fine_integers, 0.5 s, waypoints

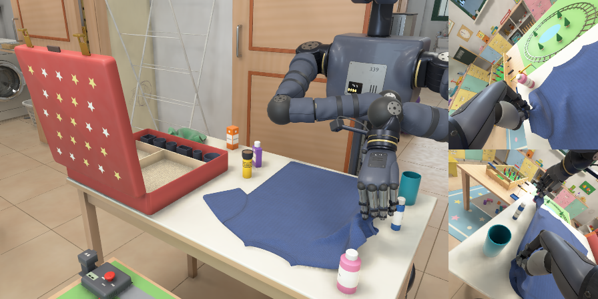R 343 161 54, -1 10 -100, 99 12 0, 0, tips 16 42 124, 22 48 125, 7 53 127, -13 47 121, -28 49 109. L 641 218 103, -2 12 -99, -98 -17 0, 0, tips 14 -38 123, 21 -51 126, 4 -41 122, -12 -47 122, -28 -49 109. Base. Camera 1358 400 533, -72 -58 -38, -63 78 0
34304,16114,5437,-20409,-22912,-1043,0,1559,4225,12395,2155,4772,12482,666,5324,12733,-1252,4677,12120,-2805,4902,10943,64061,21751,10309,-23424,19650,1444,0,1417,-3818,12333,2125,-5069,12578,417,-4097,12181,-1241,-4736,12194,-2790,-4880,10939,0,0,0

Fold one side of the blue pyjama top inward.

34155,14568,6523,-20093,-22559,-1558,0,2032,7935,10281,1832,2641,11384,472,3691,11865,-1247,4747,12158,-2753,4985,10942,64051,18531,12229,-22361,20161,2107,0,2019,-7337,10436,1840,-2600,11306,530,-3704,11939,-1239,-4769,12194,-2783,-4875,10939,-3,0,-5
